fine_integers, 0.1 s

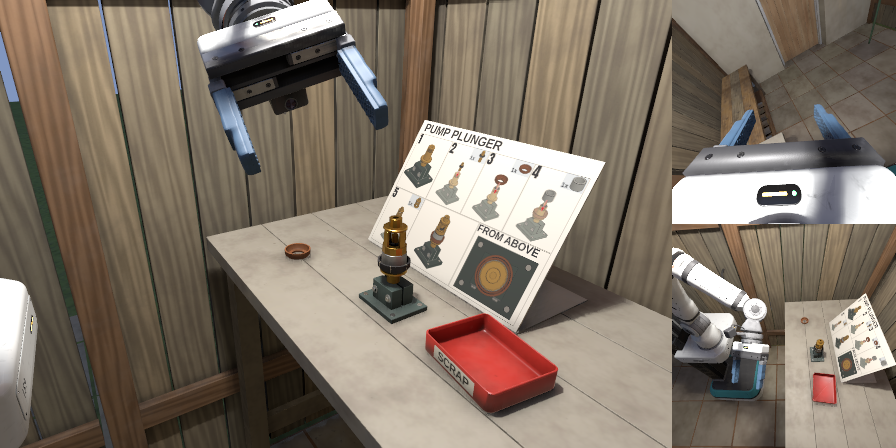R 443 -339 396, -9 -88 -47, -93 24 -28, 85. Camera 304 -634 463, 43 81 -39, 88 -47 -1
44328,-33922,39551,12290,-18901,10521,8500

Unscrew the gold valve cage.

48210,-31939,37075,12102,-20769,9700,8500
